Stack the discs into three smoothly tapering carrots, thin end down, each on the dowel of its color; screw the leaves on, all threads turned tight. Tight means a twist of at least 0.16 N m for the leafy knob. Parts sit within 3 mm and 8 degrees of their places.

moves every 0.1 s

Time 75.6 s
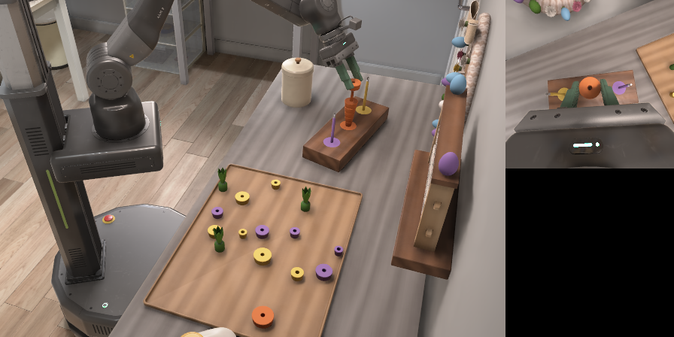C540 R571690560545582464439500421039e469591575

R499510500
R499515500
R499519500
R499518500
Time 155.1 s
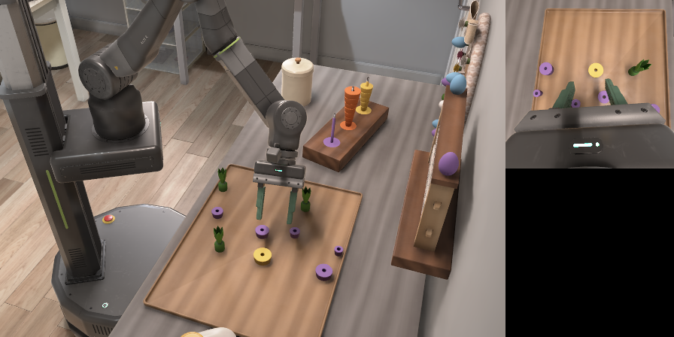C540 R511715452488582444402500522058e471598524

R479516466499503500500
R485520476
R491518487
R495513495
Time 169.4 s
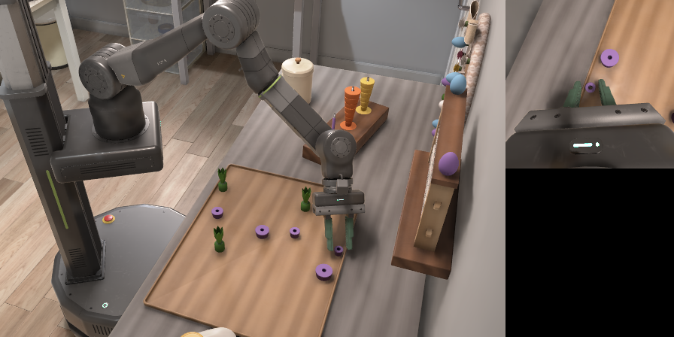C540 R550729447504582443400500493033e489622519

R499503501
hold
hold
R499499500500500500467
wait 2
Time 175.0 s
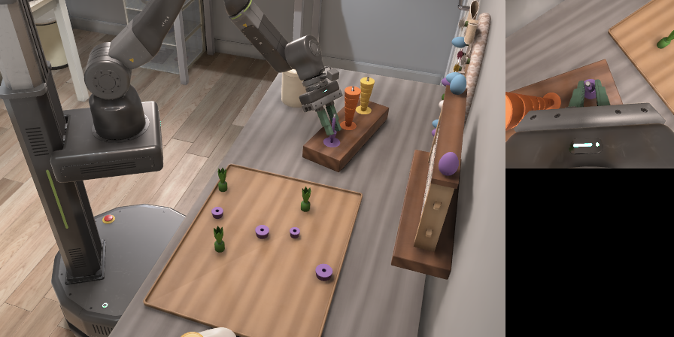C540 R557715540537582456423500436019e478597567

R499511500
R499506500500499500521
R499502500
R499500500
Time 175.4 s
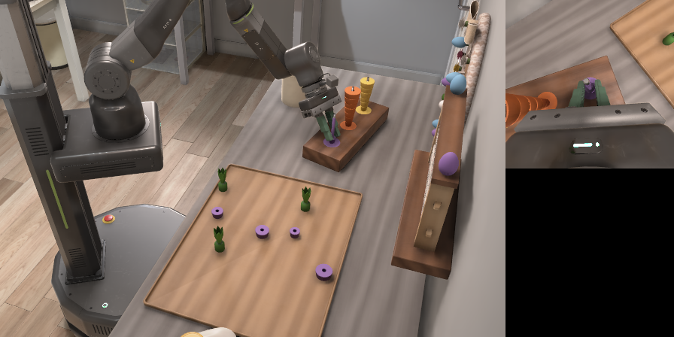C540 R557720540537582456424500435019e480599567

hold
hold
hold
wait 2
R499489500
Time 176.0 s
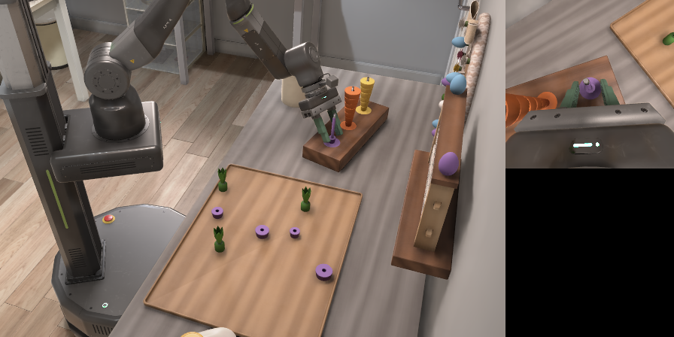C540 R557720540537582456424500435040e480599567

R499478500
R499467500
R499459500500501500500
R497454497500503500500
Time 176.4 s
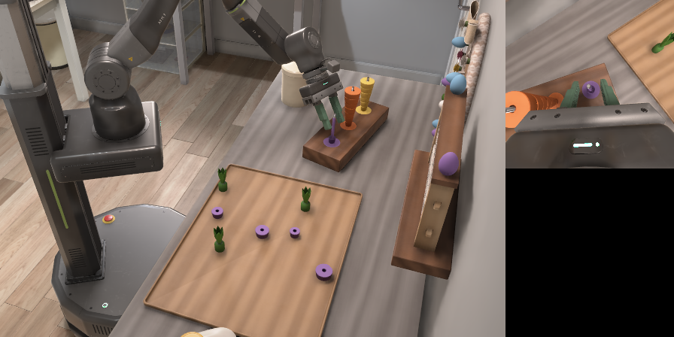C540 R557709540537582456424500435040e472592567

R495455490500507500500
R488472473500519500500
R482492458500530500500
R480507452500534500500
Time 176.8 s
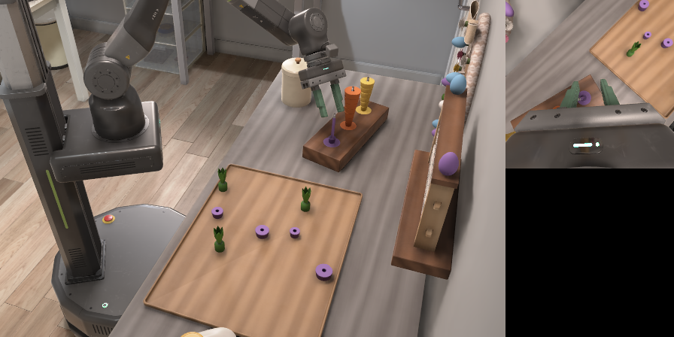C540 R552694529524582448409501458040e467588565

R479513452500535500500
R479515452499535500500
R479515453499534501500
R479515454500534501500
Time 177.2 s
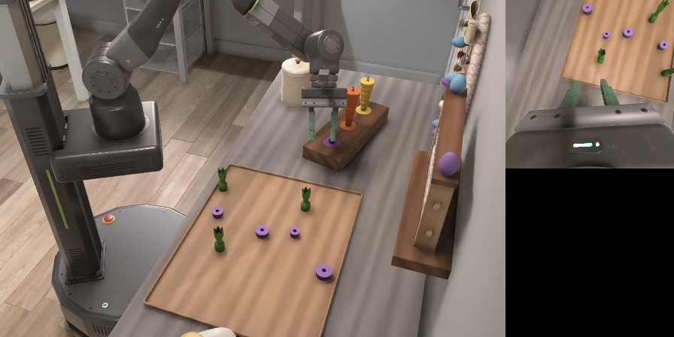C540 R543701508494582443401500510040e477596556

R479515455500533500500
R480515456499533500500
R480514456499533500500
R480514457500532500500
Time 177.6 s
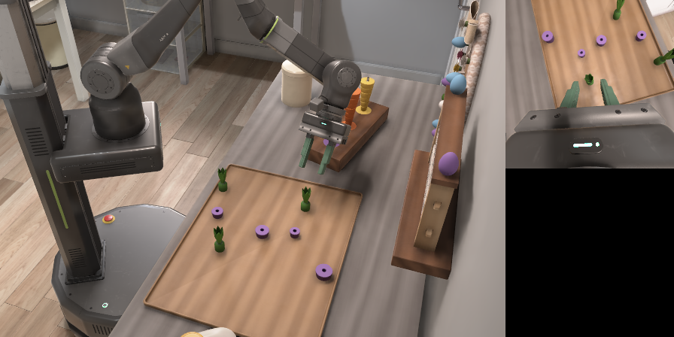C540 R535708488467582454419500558040e485606543

R480514457500532500500
R481515458499532500500
R483517461499530500500
R486520469500524500500
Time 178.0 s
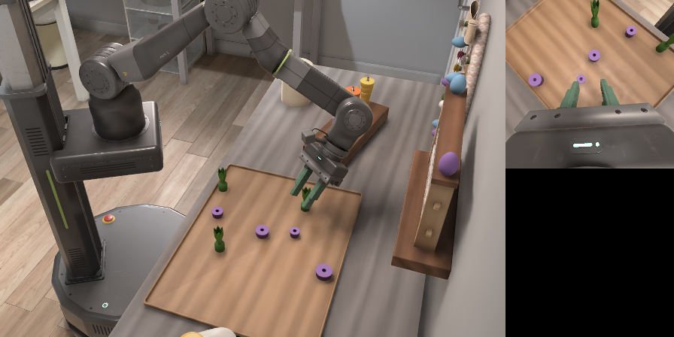C540 R527715469449582474456500590040e490619526

R489522478500517500500
R493519488500510500500
R497513495500504500500
R499506499
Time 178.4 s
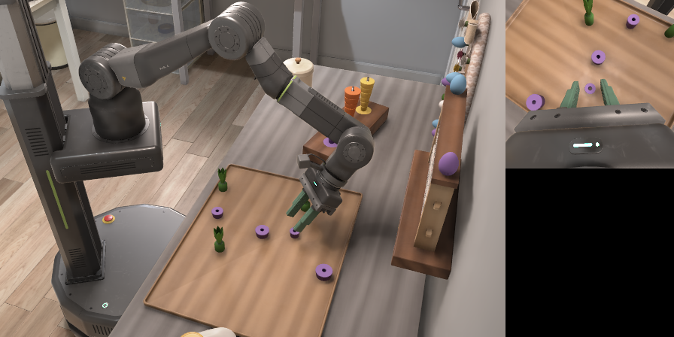C540 R524724462445582485472499596040e492629518

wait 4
R499499501
hold
hold
R499503501
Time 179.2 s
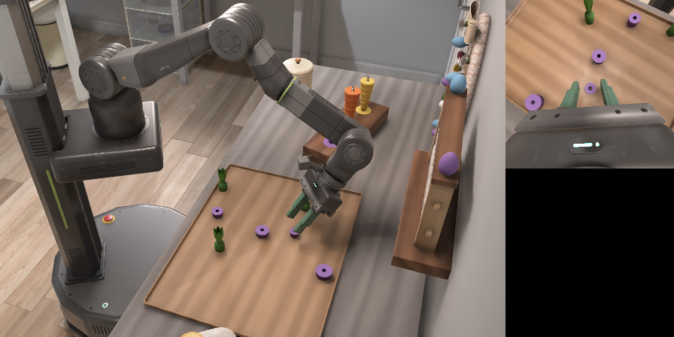C540 R524724462445582484472500596040e492629518

R498508501
R498513501
R499515500
R499512500
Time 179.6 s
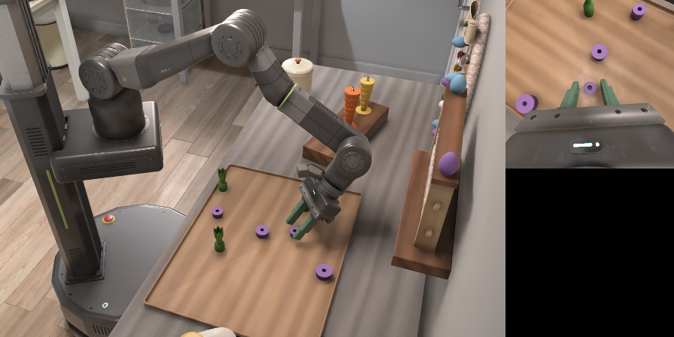C540 R524730462445582484472499596040e493632517

R499508501
R499503501
hold
R499499500499500499460
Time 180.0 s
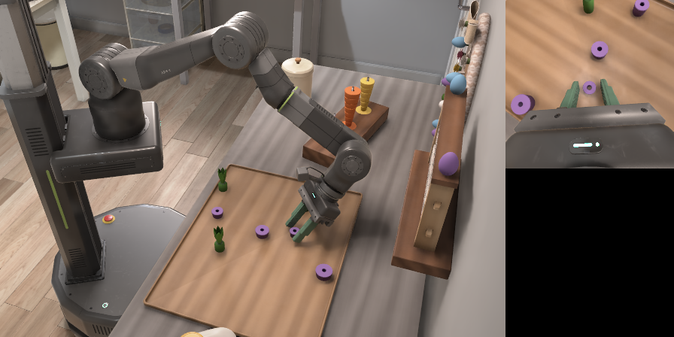C540 R524732462445582484472500596040e494633517

hold
R499499501500500500500
hold
hold
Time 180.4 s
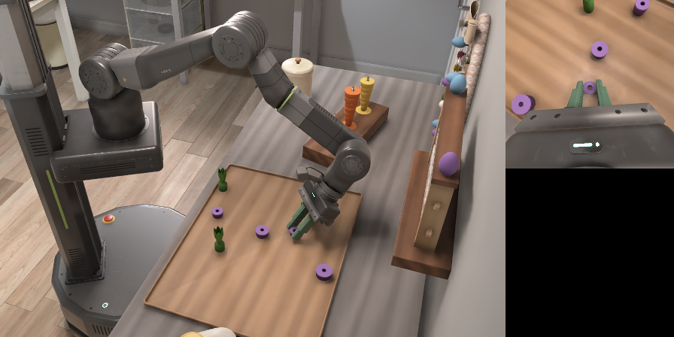C540 R524732462445582484472500596023e494633517

hold
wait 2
R499489501
R499478502
R501468506500497500500
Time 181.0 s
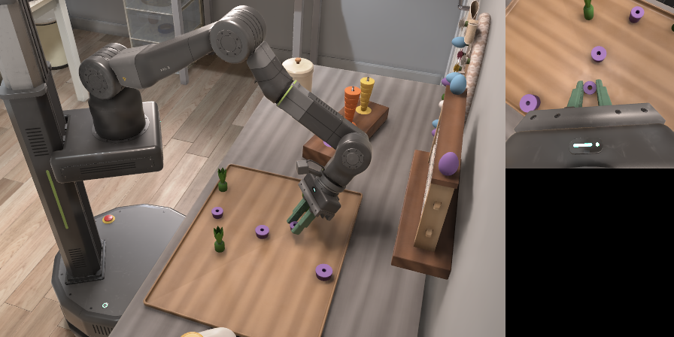C540 R524728463445582484472500596023e493630518

R504464511500492500500
R508466523500483500500
R512472534500476500500
R516478540500471500500
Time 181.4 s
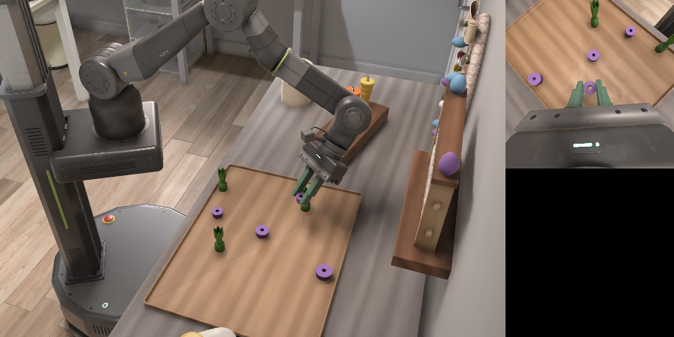C540 R528712474452582468445500583023e489617528

R517482541500469500500
R517484542500469500500
R517484542500469500500
R517483543500469500500
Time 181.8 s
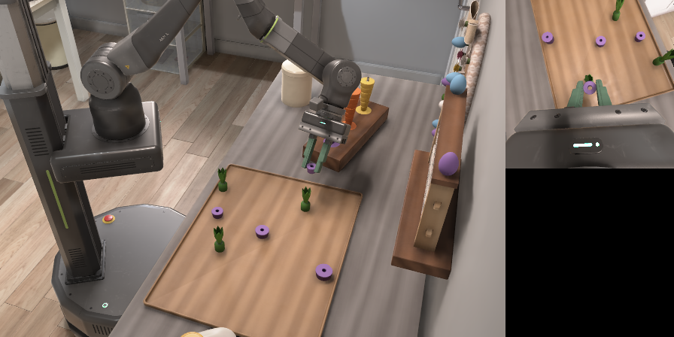C540 R536706493472582450412500548023e484604545

R518483544500468500500
R518484544500468500500
R518484544500468499500
R518483545501467499500
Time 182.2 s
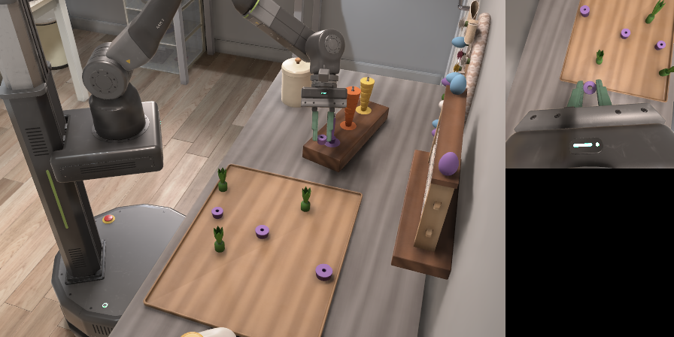C540 R545698513500582442400500500023e476595557

R518483546501467500500
R519483546500467500500
R519485545500468500500
R516493540501471500500
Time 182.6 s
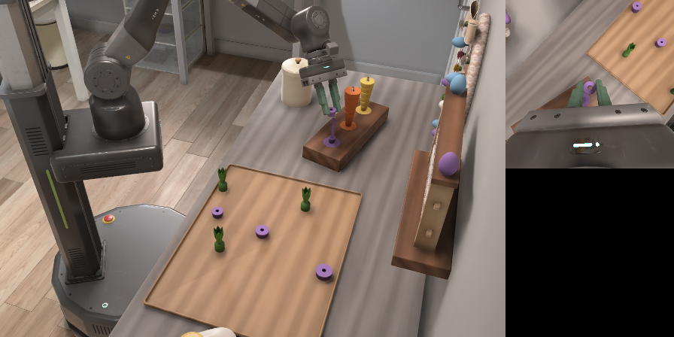C540 R553692533527582449412499452023e467588565

R513501532501476499500
R508508520500485499500
R503510509500493500500
R500507503
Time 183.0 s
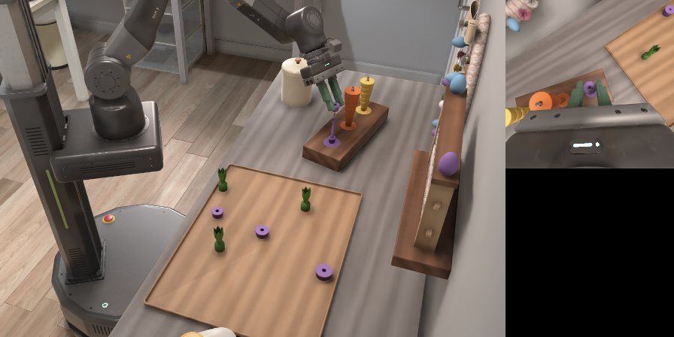C540 R556695541537582456424500435023e466587567

hold
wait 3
R499500499
hold
R499499499
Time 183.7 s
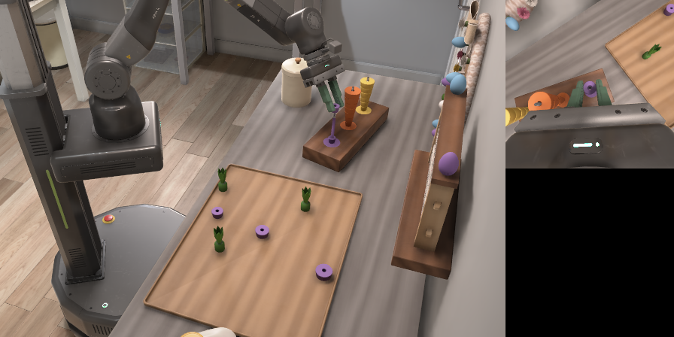C540 R556696540537582456423500436023e466588567

hold
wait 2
R500501500
R500503499
R500505499
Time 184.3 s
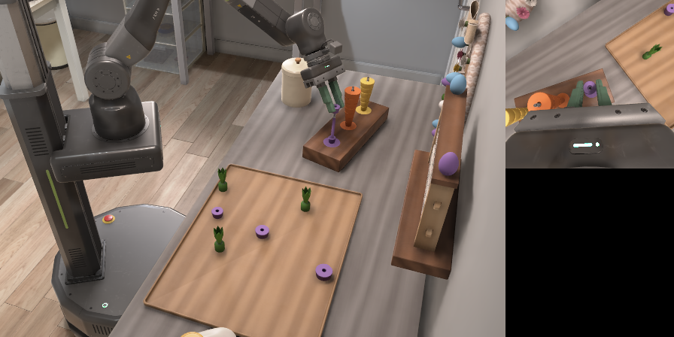C540 R557696540537582456423500436023e467588567

R499507500
R499510500
R499513500
R500519500
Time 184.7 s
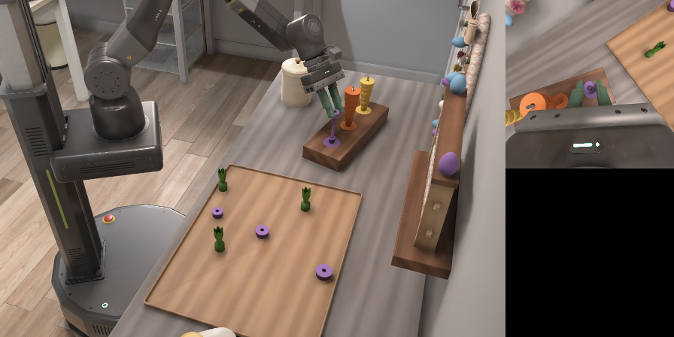C540 R557701540537582456423500436023e469590567

R499524500
R499526500
R499526500
R499521500
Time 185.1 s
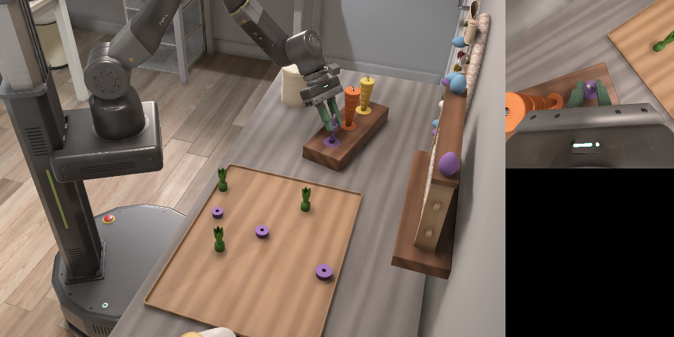C540 R557712540537582456423500436023e476596567

R499515500
R499510500
R499505500500500500522
hold
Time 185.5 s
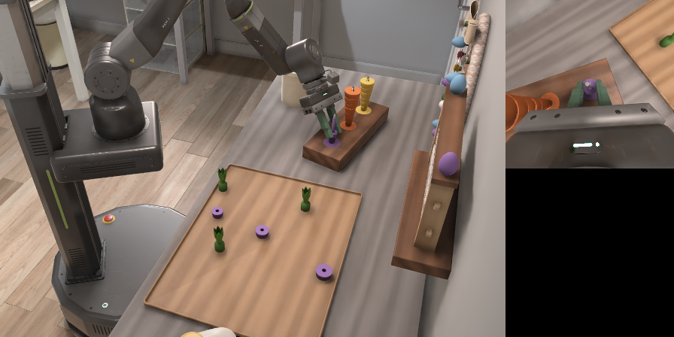C540 R557717540537582456423500436023e479598567

hold
hold
hold
hold
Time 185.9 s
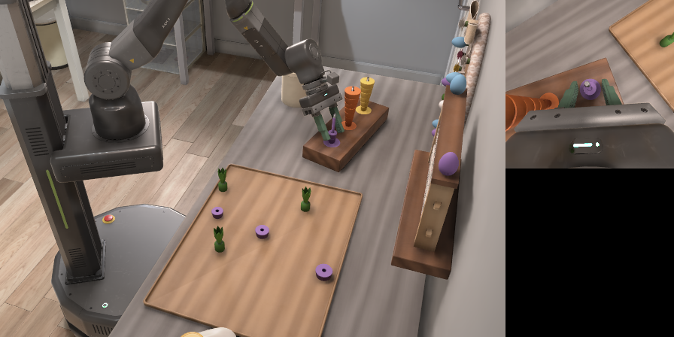C540 R557718540537582456423500436045e479598567

hold
hold
R499489500
R499478500
R499467500
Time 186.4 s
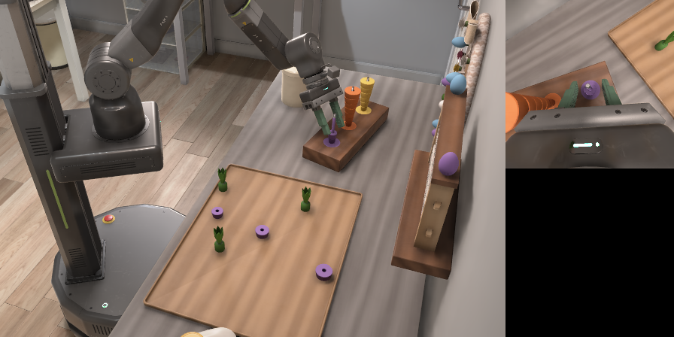C540 R557711540537582456423500436045e476596567

R498460499
R494455496500504499500
R487457490500510499500
R473474480500520500500
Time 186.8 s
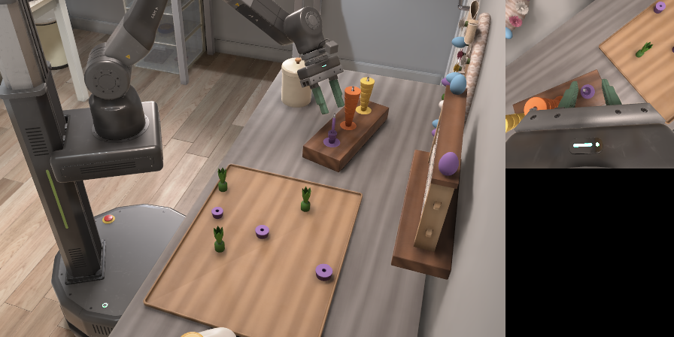C540 R553693537533582452417501444045e465587567

R462494471500528501500
R458507467500531500500
R456512467500532500500
R456514468500532500500
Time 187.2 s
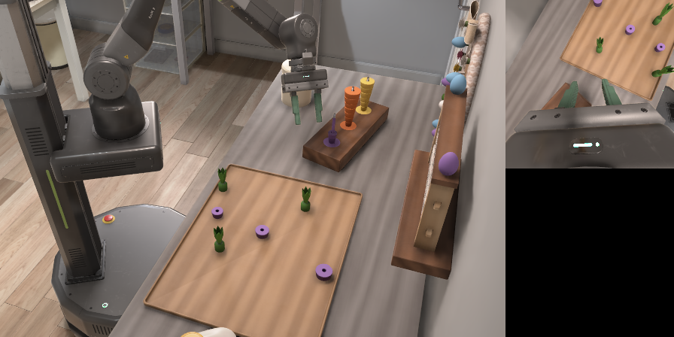C540 R534696522507582444401501488045e464586563

R457514469500532501500
R457514469500531501500
R458514469499531500500
R458514469499531500500
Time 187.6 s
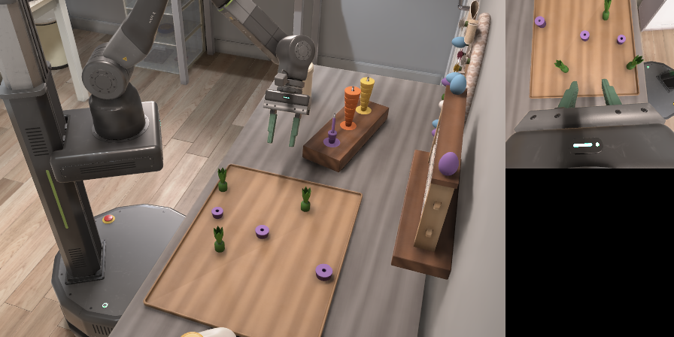C540 R516703508480582447407501536045e467588557

R458514470500530501500
R458513471500530501500
R459513472500530500500
R460513472500530500500
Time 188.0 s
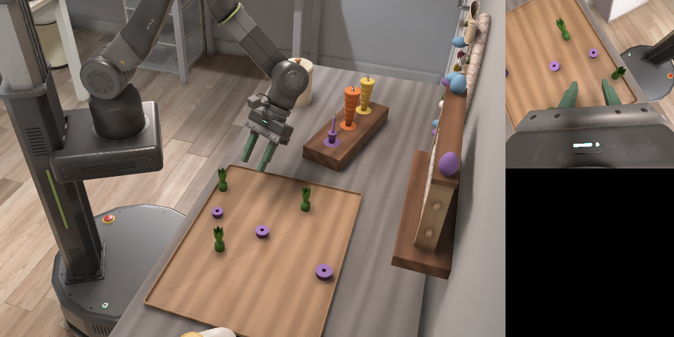C540 R498709495458582462433500574045e469591546

R460513472500530500500
R461514472500529500500
R463515474500527500500
R470519479500522500500
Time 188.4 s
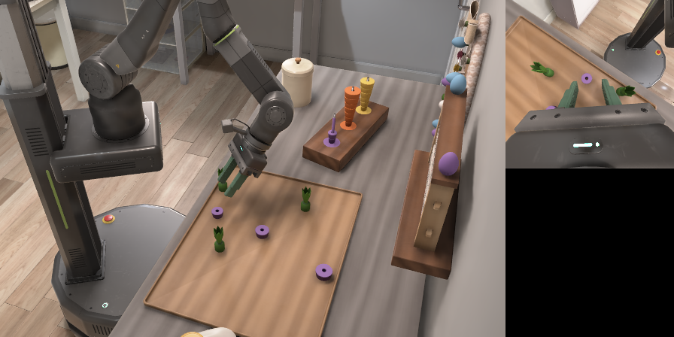C540 R481716483446582483470500595045e470595531

R478522486499516501500
R488519493499509501500
R495513497500504500500
R498507499
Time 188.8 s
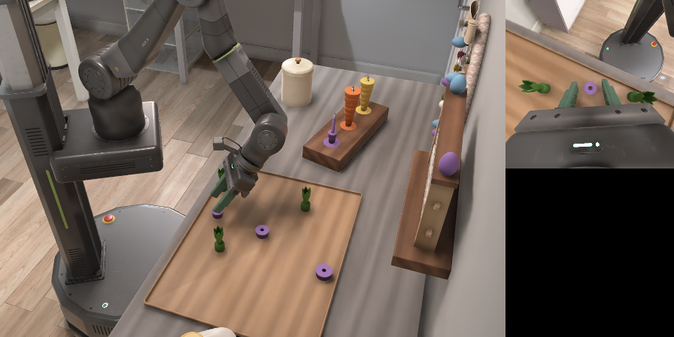C540 R477724480443582490483500598045e472600523

hold
R499499501
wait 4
R499499502
hold
